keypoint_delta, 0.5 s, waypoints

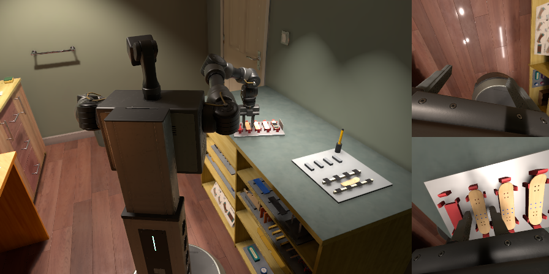R 211 764 1415, 0 100 0, 100 0 2, 36. L -461 916 1473, 0 100 0, 99 0 -11, 110. Camera 1650, -2 51 86, 100 4 0

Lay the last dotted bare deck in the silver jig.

R514470480461500500541500501 L500501500
